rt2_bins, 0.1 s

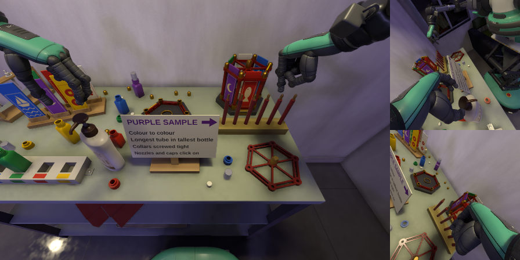R 486 -220 1051, -1 -1 -100, 87 49 -2, 0, tips 21 44 80, 17 48 125, 6 43 74, -10 40 66, -22 39 60. L 415 278 1072, -15 -2 -99, -11 99 0, 52, tips 15 -14 124, 24 -80 125, 6 -80 125, -10 -40 66, -22 -39 60. Base. Head 0 40. Camera 145 0 1277, 66 0 -75, 0 -100 0

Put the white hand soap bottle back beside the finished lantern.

0 128 128 128 128 128 128 255 128 128 128 128 128 128 128 128 128 128 128 128 128 128 128 128 128 127 128 122 118 117 128 128 128 128 128 128 128 128 128 128 128 128 128 128 128 128 128 128 128 128
